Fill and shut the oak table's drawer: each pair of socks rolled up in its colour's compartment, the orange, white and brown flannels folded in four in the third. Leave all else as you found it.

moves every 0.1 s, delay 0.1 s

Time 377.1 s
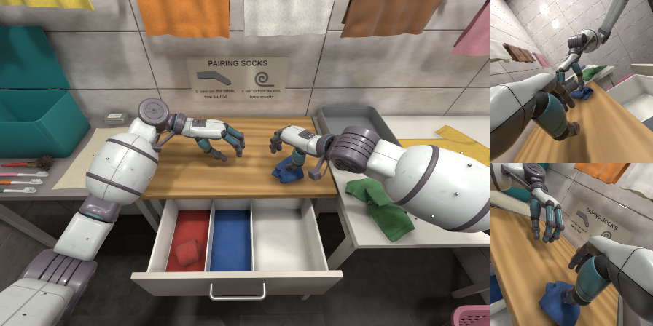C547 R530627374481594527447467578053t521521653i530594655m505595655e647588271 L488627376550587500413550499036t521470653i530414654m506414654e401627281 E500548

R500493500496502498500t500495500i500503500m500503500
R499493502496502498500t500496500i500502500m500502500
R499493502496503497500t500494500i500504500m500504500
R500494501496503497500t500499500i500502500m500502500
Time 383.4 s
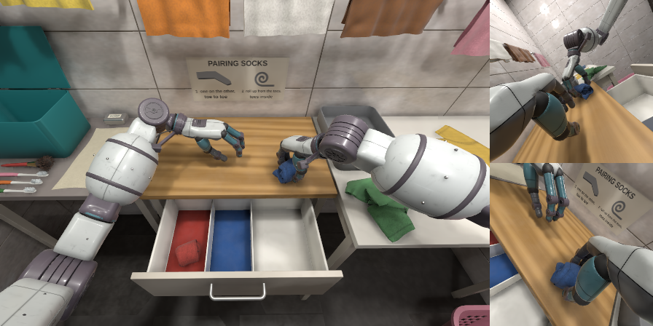C547 R536635367499600501457499590034t522528653i530583654m506583654e643587278 L488627376550587500413550499036t521470653i530414654m506414654e401627281 E500548

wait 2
Rt500503500i500499500m500499500
Ri500498500
Rt500503500
Rt500502500i500498500m500499500
Rt500502500
Rt500502500i500498500m500498500
Rt500502500
Rt500502500i500498500
Rt500503500i500498500m500498501
hold
Ri500498500m500498500
Rt500502500i500497500m500498500
Ri500498500
R500499500500501500500
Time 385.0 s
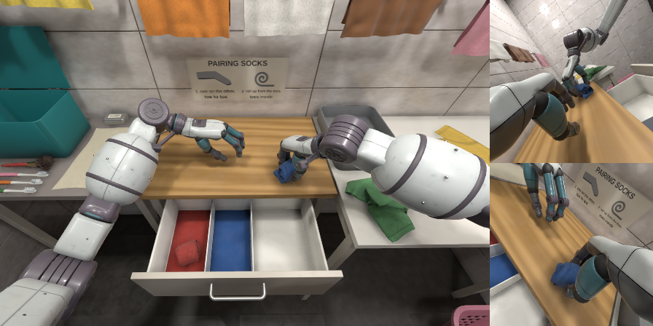C547 R536635367499600501457499590027t522532653i530579655m506579655e643587278 L488627376550587500413550499036t521470653i530414654m506414654e401627281 E500548

R500496500t499501500i500499500m500498500
R500493499e501494503
R500490499i500498500
R500489499499500499500t500501500
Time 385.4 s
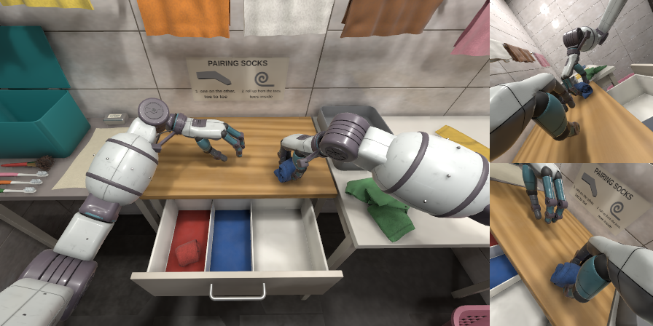C547 R536632367499600501458499591025t521532653i530578655m506578655e644586278 L488627376550587500413550499036t521470653i530414654m506414654e401627281 E500548

R499489499m500499500
R499489500499501500500t500502500
R499489500i500499500m500499500
R499490499m500499500
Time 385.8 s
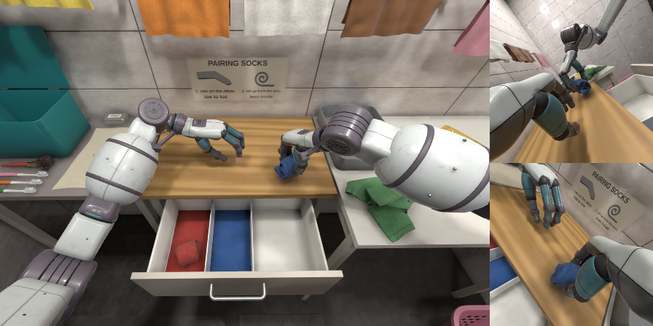C547 R535627366499600500459500591024t522533653i530577655m506577655e644584280 L488627376550587500413550499036t521470653i530414654m506414654e401627281 E500548

R500493499i500498500
R500496500t500502500m500498500
hold
hold
